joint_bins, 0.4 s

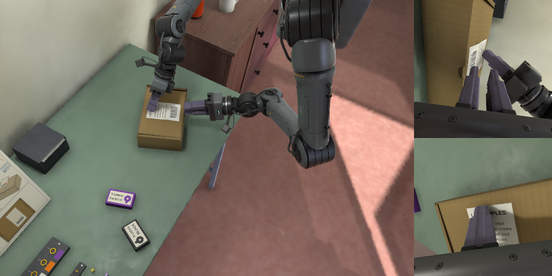R joints 54 6 -93 79 -41 -31 -42, 426 155 866, 22 43 -87, 9 -90 -42, 0. L joints -23 20 -61 100 71 2 -76, 300 140 882, 96 15 -24, 24 4 97, 16. Torso joints 538. Base. Camera 190 911 1830, 2 -58 -82, -98 -19 11

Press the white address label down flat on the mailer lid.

130 132 131 140 120 122 136 1 90 146 147 151 120 149 132 44 128 128 128 128
